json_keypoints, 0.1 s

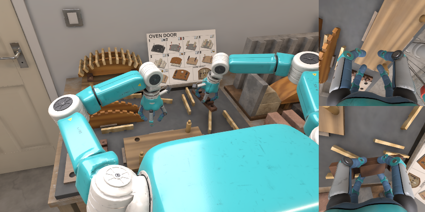R 541 -168 941, 24 5 -97, 81 -55 18, 38, tips 0 -24 122, 25 0 122, 0 27 122, -27 0 122. L 431 111 957, 1 -4 -100, -28 -96 3, 40, tips 0 27 123, 27 0 123, 0 -27 123, -27 0 123. Base. Camera -180 244 1551, 74 -19 -64, -23 -97 3
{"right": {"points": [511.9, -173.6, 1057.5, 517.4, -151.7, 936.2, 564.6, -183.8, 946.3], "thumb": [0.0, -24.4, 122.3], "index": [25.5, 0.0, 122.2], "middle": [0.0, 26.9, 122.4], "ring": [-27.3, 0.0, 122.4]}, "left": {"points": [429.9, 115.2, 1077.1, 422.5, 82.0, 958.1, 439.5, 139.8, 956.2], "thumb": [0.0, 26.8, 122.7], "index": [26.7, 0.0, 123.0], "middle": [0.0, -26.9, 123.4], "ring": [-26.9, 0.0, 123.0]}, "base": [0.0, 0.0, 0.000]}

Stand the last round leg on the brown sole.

{"right": {"points": [466.3, -142.2, 1064.1, 478.8, -125.1, 944.0, 512.3, -151.0, 951.5], "thumb": [0.0, 4.6, 104.3], "index": [-14.5, 1.0, 93.2], "middle": [-1.0, -14.1, 92.4], "ring": [14.7, 1.0, 92.4]}, "left": {"points": [425.8, 167.3, 1078.7, 420.7, 135.0, 959.4, 432.6, 194.2, 958.1], "thumb": [0.0, 26.9, 122.7], "index": [26.8, 0.0, 122.9], "middle": [0.0, -27.0, 123.3], "ring": [-27.0, 0.0, 122.9]}}
